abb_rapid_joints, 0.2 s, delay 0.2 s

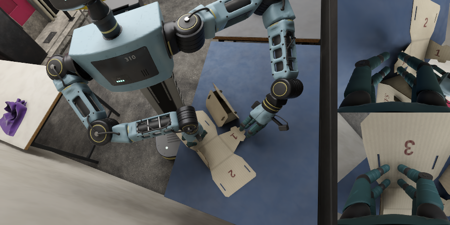R joints 61 -16 -89 77 60 -92 -27, 307 172 17, 0 0 -100, -48 88 0, 15, tips 19 -16 131, 19 16 131, -19 16 131, -19 -16 131. L joints 83 111 -112 116 117 -49 102, 325 388 41, 26 -50 -83, 37 -74 56, 15, tips 19 16 131, 19 -16 131, -19 -16 131, -19 15 131. Torso joints 759. Base. Camera 550 222 768, -46 -18 -87, 10 96 -25
T_ROB_R: MoveAbsJ [60.7,-15.7,-89.5,77.1,60.4,-91.6,-26.7], vmax, fine, tool0;
T_ROB_R: g_MoveTo 14.9;
T_ROB_R: Set_thumb [18.7,-15.6,131.0];
T_ROB_R: Set_index [18.6,15.5,130.8];
T_ROB_R: Set_middle [-18.6,15.8,131.1];
T_ROB_R: Set_ring [-18.6,-15.7,131.2];
T_ROB_L: MoveAbsJ [82.8,110.7,-111.8,115.6,116.9,-49.1,102.2], vmax, fine, tool0;
T_ROB_L: g_MoveTo 15.3;
T_ROB_L: Set_thumb [18.6,15.8,131.1];
T_ROB_L: Set_index [18.6,-15.7,131.3];
T_ROB_L: Set_middle [-18.6,-15.7,130.9];
T_ROB_L: Set_ring [-18.6,15.4,131.3];
Set_torso [758.7];
Set_base [0.0,0.0,0.0];

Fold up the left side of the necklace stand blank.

T_ROB_R: MoveAbsJ [60.1,-15.6,-89.9,76.2,60.2,-90.6,-27.2], vmax, fine, tool0;
T_ROB_R: g_MoveTo 14.4;
T_ROB_R: Set_thumb [17.7,-14.6,132.0];
T_ROB_R: Set_index [18.6,15.0,131.0];
T_ROB_R: Set_middle [-18.6,14.8,131.2];
T_ROB_R: Set_ring [-18.6,-15.7,132.2];
T_ROB_L: MoveAbsJ [82.1,108.9,-109.9,118.5,114.3,-47.8,108.0], vmax, fine, tool0;
T_ROB_L: Set_thumb [18.6,16.5,131.1];
T_ROB_L: Set_index [18.6,-15.5,130.7];
T_ROB_L: Set_middle [-18.6,-15.8,131.5];
T_ROB_L: Set_ring [-18.6,16.0,131.1];
